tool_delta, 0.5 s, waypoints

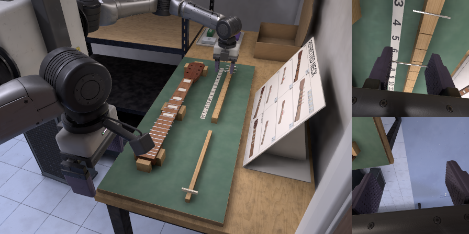R -138 364 326, 0 100 0, -29 0 -96, 94. L 195 550 1014, 0 100 0, 95 0 -31, 49. Base. Camera 638, -1 62 78, 100 1 0

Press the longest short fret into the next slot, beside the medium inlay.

R500501500 L337401495500500500489 B500500500
